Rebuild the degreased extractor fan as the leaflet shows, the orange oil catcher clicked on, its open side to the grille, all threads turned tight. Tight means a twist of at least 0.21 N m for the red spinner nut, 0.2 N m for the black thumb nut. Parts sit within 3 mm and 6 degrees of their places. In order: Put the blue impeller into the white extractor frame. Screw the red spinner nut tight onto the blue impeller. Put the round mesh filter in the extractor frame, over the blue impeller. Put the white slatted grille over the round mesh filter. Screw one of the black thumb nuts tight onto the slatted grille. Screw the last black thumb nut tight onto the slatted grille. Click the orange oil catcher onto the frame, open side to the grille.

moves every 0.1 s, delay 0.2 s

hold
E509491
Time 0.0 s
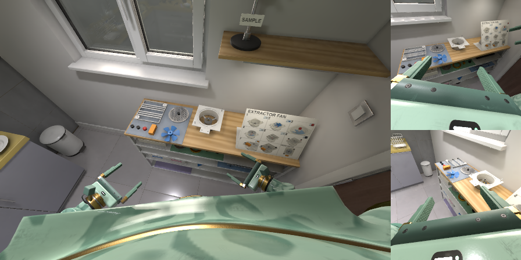C557 R545664313434535566561474575110e581605215 L431652297554531579578518440110e416600193 E495557

E528472
E547453
E551449
E536464
hold
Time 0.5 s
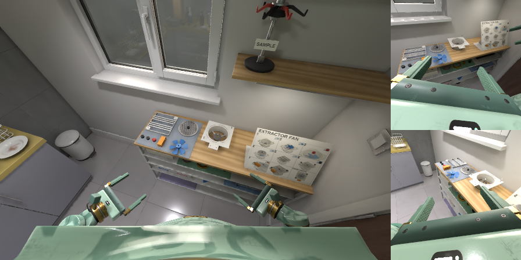C548 R557667302445535575572474565110e577608201 L441655304565531569567518429110e411603204 E504548

hold
hold
hold
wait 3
R500503500e503502500 L500503500
R500507500e506506500 L500507500e495506501
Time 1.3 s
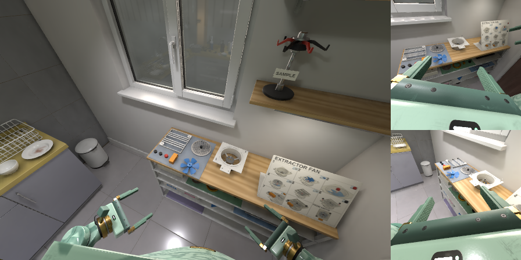C544 R561668298450535579576474560110e575609195 L446656307569531565563518424110e410604209 E507544

R500512500e507511499 L500512500e493510501
R501516500e507515499 L500516500e494515501
R500521500e505519500 L500520500e496518501
R500524500e504520502 L500524500e498520502
R501525500e503520503 L500525500e499521503
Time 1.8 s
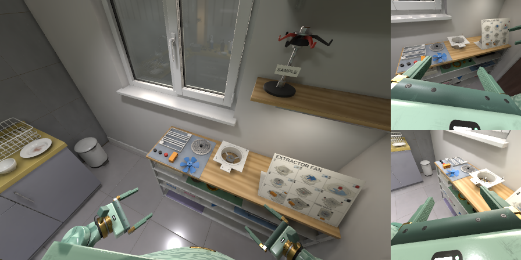C544 R561668298450535579576474560110e578610195 L446656307569531565563518424110e407604210 E507544

R500522500e503519501 L500522500e498519501
R500519500e503519500 L499520500e498519500
R500519499e502519499 L499520500e498519500
R500521499e502520500 L500520500e498519500
R500521500e502520501 L500520500e498519500
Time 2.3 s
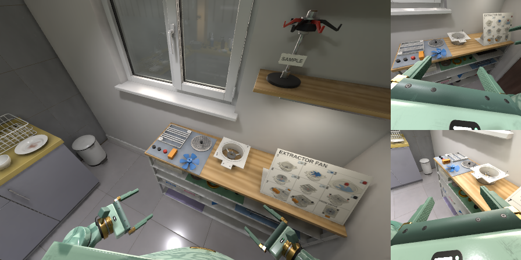C544 R561670297450535579576474560110e580610195 L446658307569531565563518424110e406604210 E507544

R500519501e502519500 L500520499e498519500
R500520500e502519500 L500520500e499519500
R500520499e502519500 L500519500e499519500
R500518500e502519499 L500518500e498518500
R500519500e502519500 L500520500e498519500
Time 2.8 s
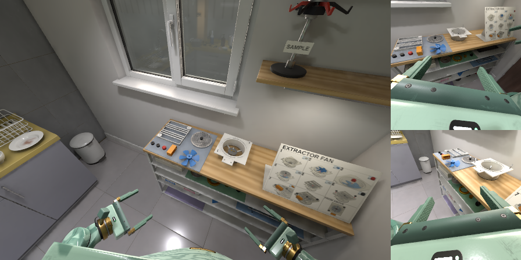C544 R561670297450535579576474560110e581609195 L446658306569531565563518424110e406604210 E507544

R500520500e502519500 L500521500e499519501
R500521500e501520501 L500521500e500519501
R500520500e501520501 L500520500e499519500
R500519500e502519500 L500519500e499519500
R500520500e502519500 L500519500e499519500
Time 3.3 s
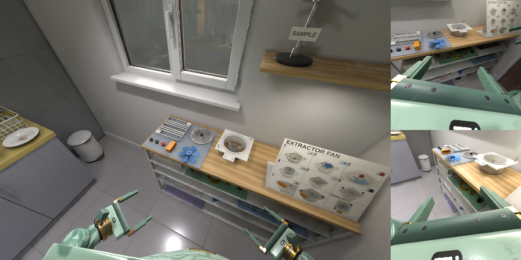C544 R561670296450535579576474560110e581609195 L446658305569531565563518424110e405603210 E507544

R500519500e502519500 L500519500e499519500
R500519500e502519500 L500520500e498519500
R500520500e502519500 L500520500e499519501
R500520500e502519500 L500519500e498518500
R500515500e504517498 L500515500e496516499
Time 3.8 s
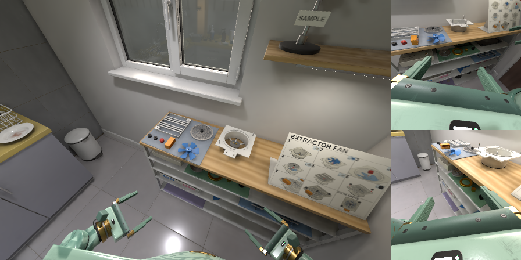C544 R561670295450535579576474560110e582608194 L446658304569531565563518424110e404602209 E507544

R500510500e505513497 L500510500e496512499
R500505500e503506499 L500505500e498506499
hold
hold
hold
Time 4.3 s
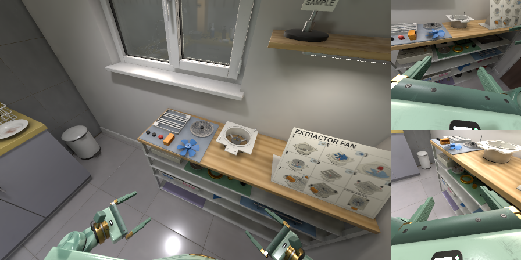C544 R561668294450535579576474560110e584606192 L446656303569531565563518424110e402600207 E507544

hold
R500502500 L500501500
R500505500e501504500 L500505500e499504500
R500509500e502509500 L500510500e499509500
R500514499e502514499 L500514500e499514500
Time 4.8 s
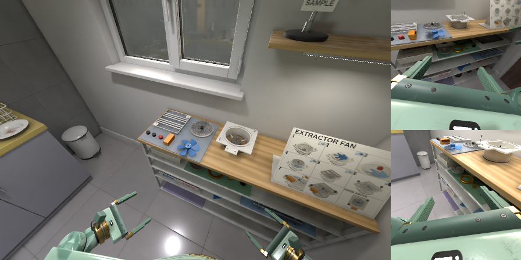C544 R561668294450535579576474560110e584606192 L446656303569531565563518424110e403600208 E507544

R500519499e501517500 L500518499e499517500
R500523500e500520502 L500523499e501520501
R500526500e498522504 L500527500e503522503
R500525500e498521503 L500525501e503521503
R500522500e500520501 L500521500e501519501
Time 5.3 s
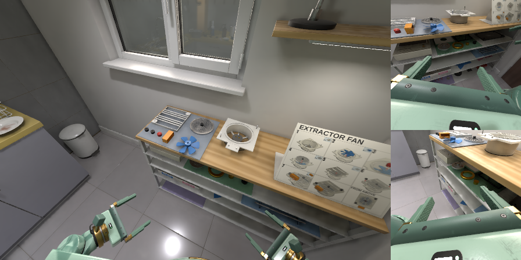C544 R561670291449535579576474560110e584606191 L445657301569531565563518424110e403600206 E507544

R500519500e501519500 L500519500e500518500
R500520499499500500500e500519500 L500521500e501519501
R500521500e500519501 L500521500e501519501
R500522500e499520502 L500521500e501519501
R500520500e500519501 L500520500e501518501
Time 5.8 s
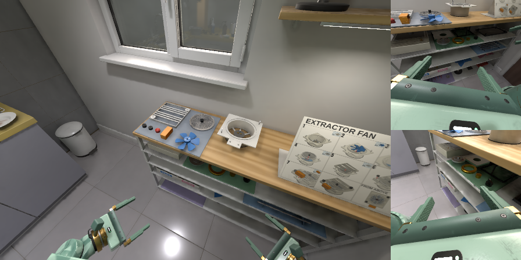C544 R560670288450536579576475560110e583605189 L445658298569531565563518424110e403599204 E507544

R500518500e500518500 L500519500499500500500e501518500
R500520499e500518501 L500519500e501518501
R500520499e500518501 L500519500e501517501
R500520500e499518502 L500520500e501518501
R500520500e499519502 L500521499e502518501
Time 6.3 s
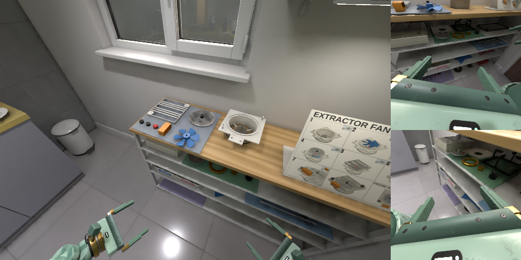C544 R560670285450536579576475560110e583604186 L445658294570531565563518424110e403598201 E507544

R500520500e499519502 L500521500e502518502
R500518500e500517501 L500518500e501517501
R500519500e500518501 L500519500e501517501
R500520500e500518501 L500520500e501518501
R500521500e499520502 L500521500e502519502
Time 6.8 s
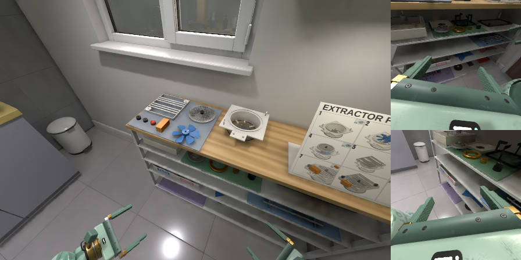C544 R559670280450536579576475560110e582603182 L444658290569531565563518424110e403596198 E507544

R500521500e499519502 L500521500e502518502
R500520500e499518502 L500520500e502518502
R500516501e500516500 L500516500501500500500e501516501
R500512500e501514499 L500512500e500513500
R500507500501500500500e501508499 L500507500e500508500
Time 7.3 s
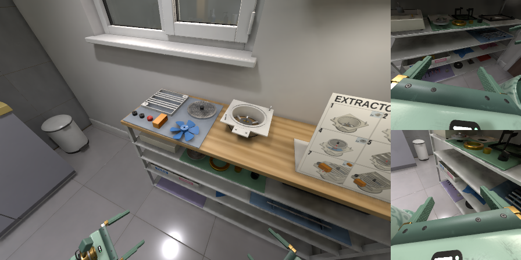C544 R558669275450536579576475560110e581601178 L443656285570531565563518424110e403594194 E507544

R500502500e500503500 Le500503500
hold
hold
hold
hold
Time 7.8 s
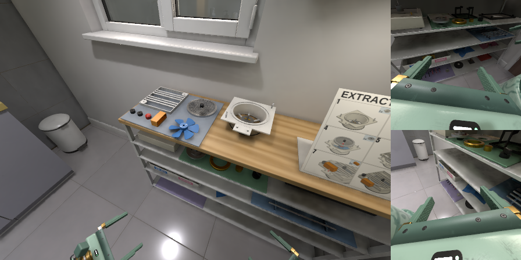C544 R558667274450535579576474560110e581600176 L443655283570531565563518424110e403593192 E507544

R498500498499499500500
R494499494497498502500e499498497
R490498488494497504500e496497494
R485498482491495505500e495495491
R482498476488494506500e496493489
R483499472485494506500e496491487
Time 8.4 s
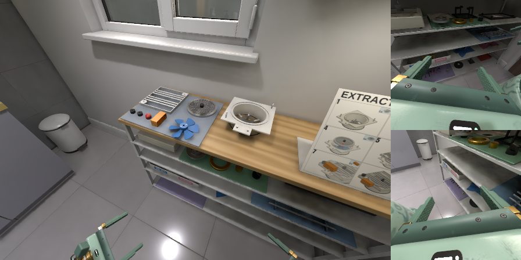C544 R554666269444539573574484565110e580598173 L443655283570531565563518424110e403593192 E507544

R485501467481494504500e495489485
R488503464478496502500e494488485
R493504463476499500500e494487485
R499505464475501498500e495487486
R505506466476503495500e496487487
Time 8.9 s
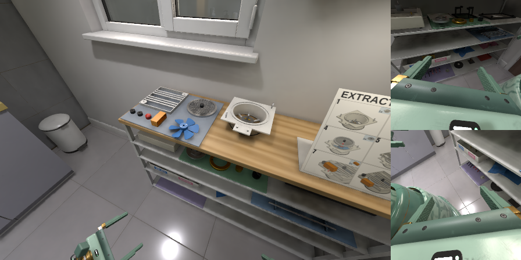C544 R547667251437559550569514571110e577592165 L443655283570531565563518424110e403593192 E507544

R509505469478505493500e496488488
R511503474481506493500
R511502480486506493500
R509502487490505494500
R506501492494503497500
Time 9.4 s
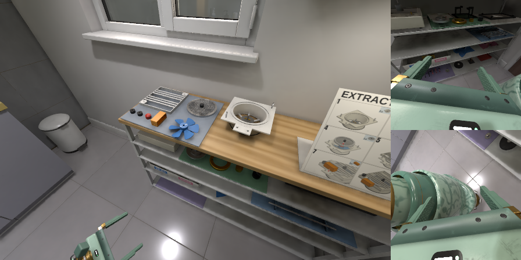C544 R552669236448580530578530555110e574585159 L443655283570531565563518424110e403593192 E507544

R503500497498501499500
hold
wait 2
L501500501
L502500504501501502500
L504501509503502504500
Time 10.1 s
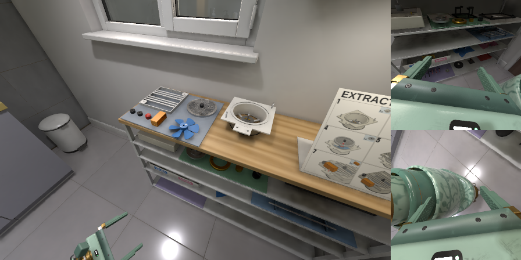C544 R553670234452583527580530551110e574584158 L443655283570531565563518424110e403593192 E507544

L507501514504504506500
L510500518506505508500e492506516
L511500523508506510500
L511499528509507513500
L511496533511507515500e489508527
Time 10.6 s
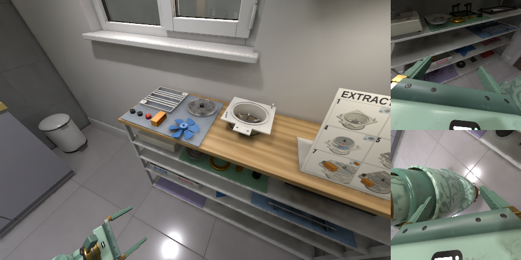C544 R553670234452583527580530551110e574585158 L447656291570533563555531422110e401597199 E507544

L512492538515507517500e487507531
L511488541518507519500e487506534
L510482545522507521500e486504537
L510474549525507522500e485502541
L509465551529506523500e485498543
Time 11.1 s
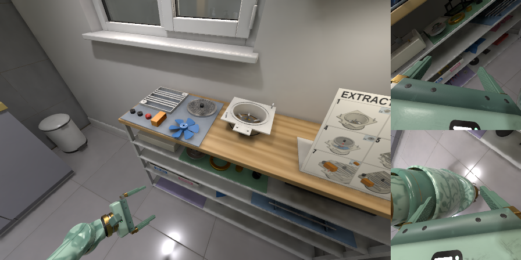C544 R553670234452583527580530551110e574585158 L453653308568538563533561428110e396600213 E507544

L509455552533506523500e484494545
L509446549537506523500e484490546
L510435546541506523500e484485546
L511426537543506521500e484479544
R500500500 L514419525546507519500e482473543
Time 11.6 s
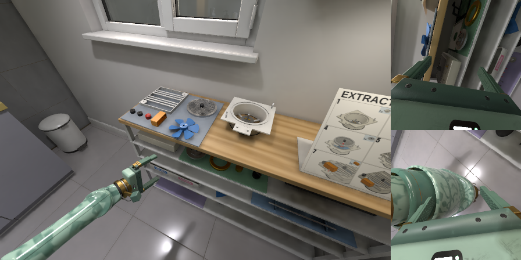C544 R553670234452583527580530551110e574584158 L459628339562522575486598484110e386597242 E507544

L516414512550509519500e482468541
L516416497550510517500e482464535
L517420481550513515500e483461530
L518428467549515514500e485461524
L518440455547518512500e488463519
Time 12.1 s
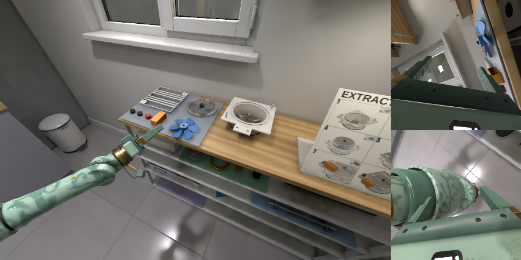C544 R553670234452583527580530551110e574584158 L467583346573477564460562568110e377579262 E507544

L518454446543521511500e491467515
L517468440540523512500e493471512
L514481437537525513500e495474510
L510494437534525514500e498478509
L506506440532525515500e498480508
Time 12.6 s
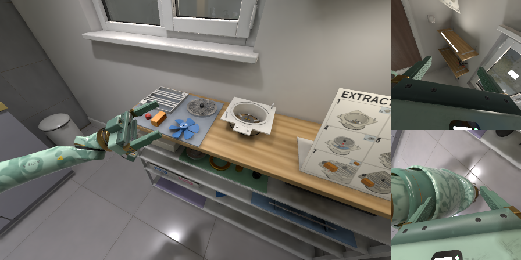C544 R553670234452583527580530551110e574584158 L477557319594465505488481598110e372561270 E507544

L500516447530525517500e499481508
L493523455529523520500e499482506
L487529465527520521500e499483504
L481532475525518522500e499483504
L476533484525516524500e499483503
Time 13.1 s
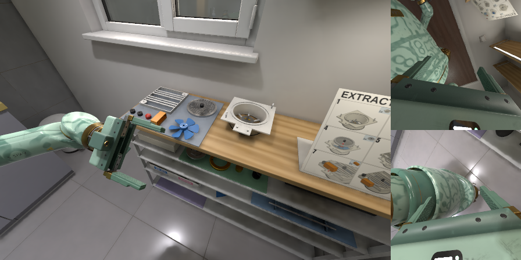C544 R553670234452583527580530551110e574585158 L477563291590503456537438570110e371553272 E507544

L473532494524513524500e500486502
L471529501523511523500e500486501
L470525508521508523500e500486501
L469521514521505522500e498488498
L470516518520504521500e499489499
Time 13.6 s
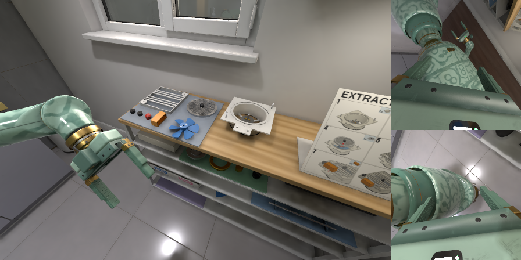C544 R553670234452583527580530551110e574585158 L462582284558564450580444520110e369543272 E507544

L470511520519502520500e500490499
L473506520517500518500e500490499
L475503520516499516500e500492499
L477500521515499514500e500493499
L480498519513498512500e500494499
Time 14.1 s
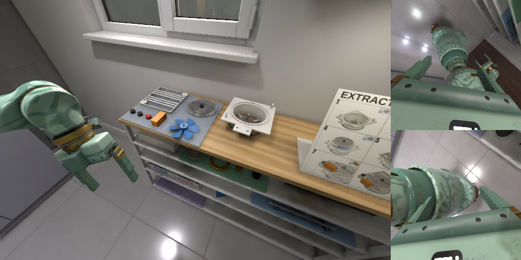C544 R553670234452583527580530551110e574585158 L447589294529592474595470503110e369538271 E507544

L482496516512498510500
L485496513510498509500
L488496511508498507500
L492496509506498505500
L494497506505499504500
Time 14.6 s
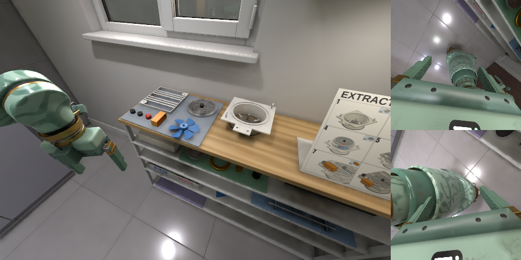C544 R553670234452583527580530551110e574585158 L435587304508600499600492502110e368535269 E507544

L496498503
hold
L500499501501500500500
hold
hold
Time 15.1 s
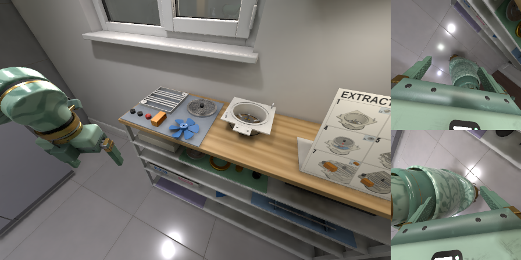C544 R553670234452583527580530551110e574585158 L433586306503600505600497503110e368535269 E507544

L500500499
B502500498
B506500494
B511500490
B516500486
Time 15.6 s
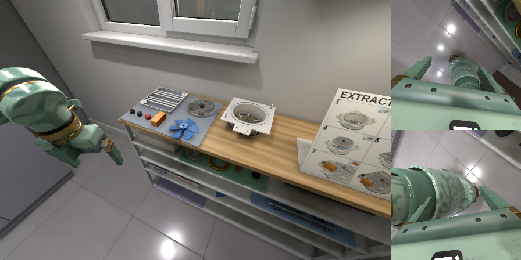C544 R553670234452583527580530551110e574585159 L433586306503600506600497503110e368535269 E507544

B521500481
B525500478
B527500475
B529499473
B532499471
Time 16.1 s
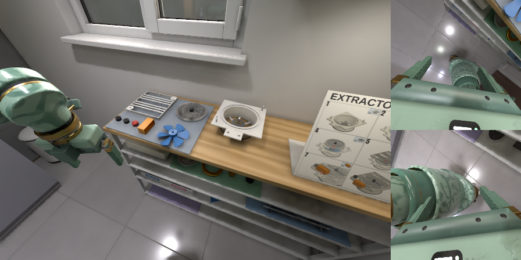C544 R553670234452583527580530551110e574585158 L433586306503600506600497503110e368535269 E507544

B534499470
B534499469
B533500470
B532500471
B531499472
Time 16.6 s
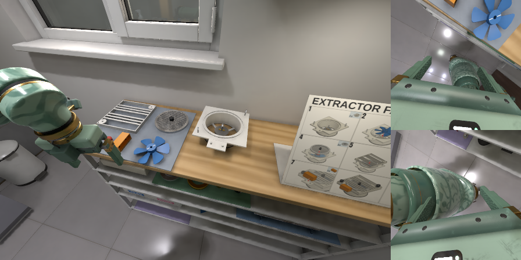C544 R553670234452583527580530551110e574585158 L433586306503600506600497503110e368535269 E507544

B528499474
B526500476
B522500480
B518500484
B514500487
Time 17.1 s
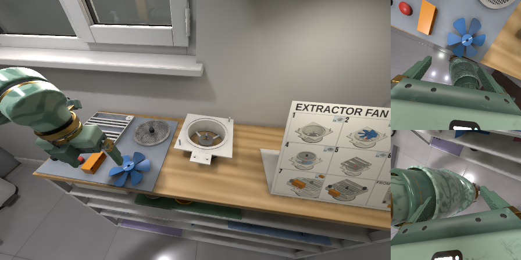C544 R553670234452583527580530551110e574585158 L433586306503600506600497503110e368535268 E507544

B509500492
B504500496
hold
hold
hold
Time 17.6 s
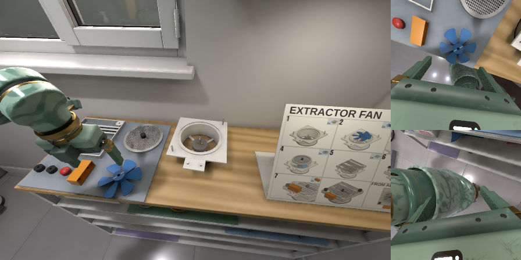C544 R553670234452583527580530551110e574585158 L433586306503600506600497503110e368535269 E507544

hold
L500494503
L501492506499500500460
L501509510498500501460
L501528512497500502460
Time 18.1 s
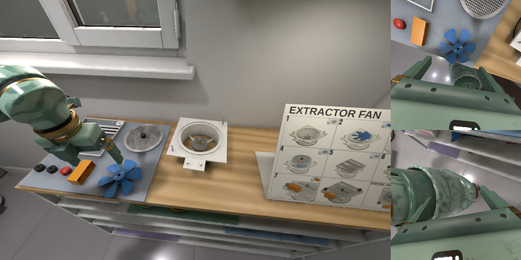C544 R553670234452583527580530551110e574585158 L433585308503600505600497503096e368534270 E507544

L500537510497501502500
L500536505498501502500
L500528502499500501500
L500518500
L500509499500500500500
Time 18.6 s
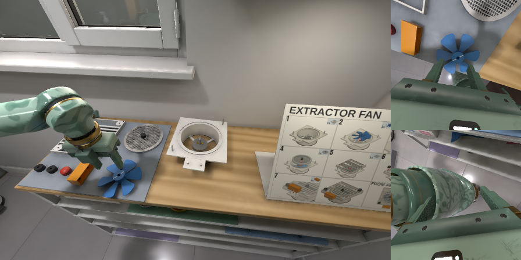C544 R553670234452583527580530551110e574585158 L433602312500600500600500502056e371539276 E507544

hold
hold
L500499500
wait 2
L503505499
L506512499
